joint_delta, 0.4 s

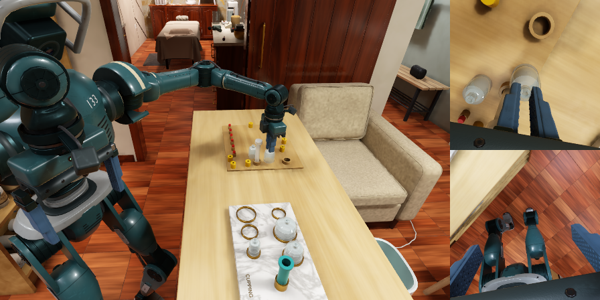R joints 124 42 -88 114 -57 101 -104, 341 -142 331, 0 0 -100, 0 -100 0, 110. L joints 72 78 -75 87 86 -88 54, 431 505 91, 0 1 -100, 71 -70 -1, 13. Torso joints 420. Base. Camera 667 -290 637, -39 72 -57, 88 48 0

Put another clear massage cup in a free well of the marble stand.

R501500501499501501500500 L564401472521490459593495 T499 B500500500
